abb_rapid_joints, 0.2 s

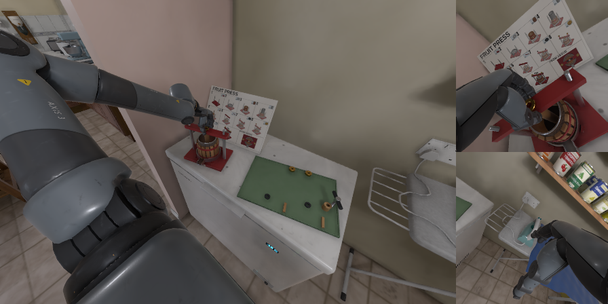R joints 6 76 32 124 79 -97 28, 467 -413 364, 0 0 -100, 100 0 0, 96, tips 17 -13 122, 29 106 123, 6 107 125, -18 107 121. L joints 20 125 -48 119 80 -24 50, 490 526 176, 0 -2 -100, -96 -29 0, 27, tips 17 -24 123, 25 -67 125, 6 -68 124, -14 -67 121. Torso joints 683. Base. Head 42 43. Camera 112 56 592, 54 48 -69, 67 -75 0
T_ROB_R: MoveAbsJ [5.7,75.7,32.3,124.4,79.0,-97.2,27.5], vmax, fine, tool0;
T_ROB_R: g_MoveTo 96.0;
T_ROB_R: Set_thumb [16.8,-12.7,121.9];
T_ROB_R: Set_index [29.1,106.0,123.5];
T_ROB_R: Set_middle [5.6,107.0,124.6];
T_ROB_R: Set_ring [-18.0,106.8,121.1];
T_ROB_L: MoveAbsJ [20.5,125.2,-48.3,118.9,79.8,-24.0,50.5], vmax, fine, tool0;
T_ROB_L: g_MoveTo 27.2;
T_ROB_L: Set_thumb [16.5,-23.6,123.3];
T_ROB_L: Set_index [25.3,-67.1,125.0];
T_ROB_L: Set_middle [5.6,-67.5,124.5];
T_ROB_L: Set_ring [-14.4,-67.3,120.8];
Set_torso [682.6];
Set_base [0.0,0.0,0.0];
Set_head [41.7,43.3];

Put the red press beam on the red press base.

T_ROB_R: MoveAbsJ [5.5,75.5,32.6,124.4,79.0,-97.3,27.4], vmax, fine, tool0;
T_ROB_L: MoveAbsJ [20.7,125.7,-48.1,119.2,80.3,-24.1,50.3], vmax, fine, tool0;
T_ROB_L: g_MoveTo 12.2;
T_ROB_L: Set_thumb [21.4,-62.1,107.4];
T_ROB_L: Set_index [23.3,-44.6,116.7];
T_ROB_L: Set_middle [5.6,-56.5,120.3];
T_ROB_L: Set_ring [-14.4,-61.7,119.7];
